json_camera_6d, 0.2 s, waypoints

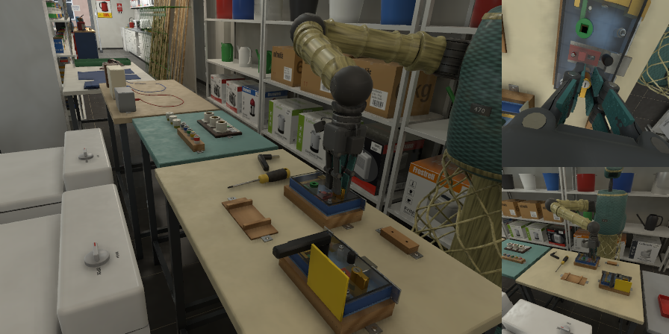R 209 39 826, -3 92 39, 92 -13 37, 13. Camera 452, 2 -92 -40
{"arm": {"position": [0.209, 0.039, 0.826], "rotation": [-0.387, -0.370, 0.844, 0.922, -0.128, 0.366], "gripper": 0.013}}

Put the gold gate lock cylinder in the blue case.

{"arm": {"position": [0.209, 0.043, 0.828], "rotation": [-0.396, -0.368, 0.841, 0.918, -0.127, 0.376], "gripper": 0.000}}
